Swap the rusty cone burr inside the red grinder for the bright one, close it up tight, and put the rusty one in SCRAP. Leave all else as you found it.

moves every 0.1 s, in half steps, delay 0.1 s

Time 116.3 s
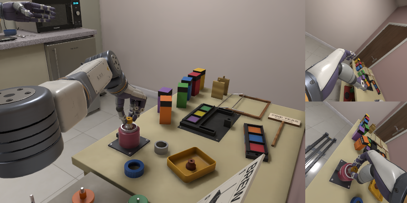C525 R482595419500600500575500566016t515531623i524562625m506562625r490543556l478542551e458544320 L396523492593517469467506406096t515512623i521394624m504394625r487393622l472396602e307593483

R500500500498622500500t503514496m499492497
R500500500498622500500t505515496m499491497
R500500498498620500500e510476614
R500500498498616498500t508517495i498493498m500489496
R500500496498610500500e498482600
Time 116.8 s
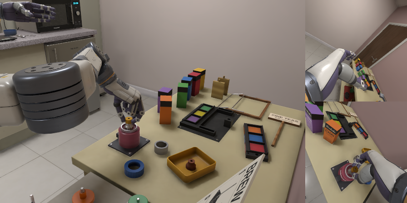C525 R482595419500600500599501486016t511531623i524561625m506563625r490543556l478542551e461540339 L396524492593517469467506406096t515512623i521394624m504394625r487393622l472396602e307593483

R500502498498602500500e490468590
R500500498500596500500e484458580
R500500498500586500500t509517495i498492497e483462568
R498500498500576500500
R498500498500562500500e489488542
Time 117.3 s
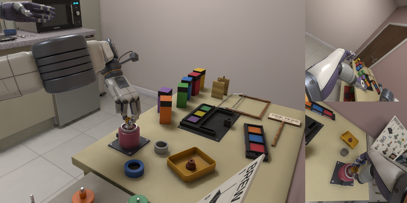C525 R483595419500600500553500415016t512531624i524560624m507562625r490543556l478542551e459532361 L396524492593517469467506406096t515512623i521394624m504394625r487393622l472396602e307593483

R498500498500548500500t512518495e491492532
R498500498500530500500
Rt514518494i498494498
hold
hold
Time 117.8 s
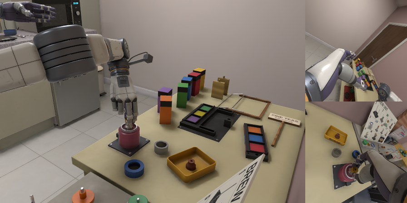C525 R483595419501600500528499404015t510531624i524559624m507563625r490543556l478542551e458531366 L396524492593517469467506406096t515512623i521394624m504394625r487393622l472396602e308593483

R496498498t509511497i499496499m499493497
Rt502502500i500499500m500499500
Rt500498500i500502500m500502500
Rt501496500i500504500m500504500
Rt502492500i500509500m500508499r500499501l500499501
R498498500t504481500i500522500m500518500r500499502l501497503
